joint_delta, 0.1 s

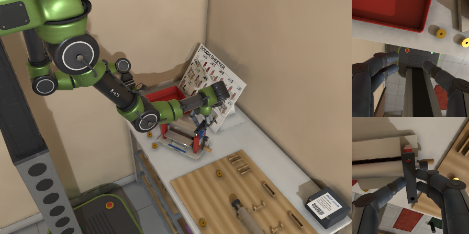R joints 1 23 65 37 -105 68, 575 -169 168, 1 0 -100, 42 -91 0, 13, tips 0 -15 144, 12 15 146, -12 15 147. L joints -6 -12 102 40 -86 94, 379 120 132, 0 0 -100, 1 -100 0, 37, tips 0 28 146, 12 -26 147, -12 -27 147. Torso joints 830. Base. Camera -94 -996 1223, 39 61 -69, 84 -55 0

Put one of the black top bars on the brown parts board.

R523467577496455512488t500514494i500490496m500488496 L500500500500500500501t500500500i500500500m500500500 B500500500
